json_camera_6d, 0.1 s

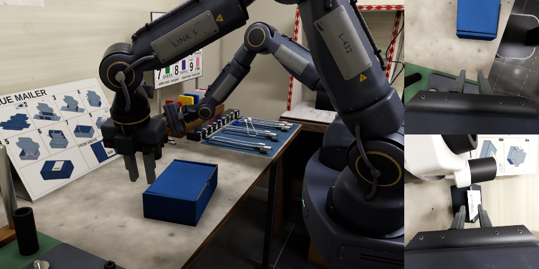R -192 -40 1272, -93 24 28, -30 -94 -16, 27. L -118 81 659, 6 86 51, 96 9 -27, 26. Base. Camera 469, 1 -95 -33
{"right": {"position": [-0.192, -0.040, 1.272], "rotation": [-0.224, 0.229, -0.947, -0.295, -0.942, -0.158], "gripper": 0.027}, "left": {"position": [-0.118, 0.081, 0.659], "rotation": [0.277, -0.500, 0.820, 0.959, 0.094, -0.267], "gripper": 0.026}, "base": [0.000, 0.000, 0.000]}

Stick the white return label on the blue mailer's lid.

{"right": {"position": [-0.192, -0.039, 1.272], "rotation": [-0.223, 0.227, -0.948, -0.297, -0.942, -0.155], "gripper": 0.027}, "left": {"position": [-0.118, 0.081, 0.659], "rotation": [0.277, -0.501, 0.820, 0.959, 0.094, -0.267], "gripper": 0.026}, "base": [0.000, 0.000, 0.000]}
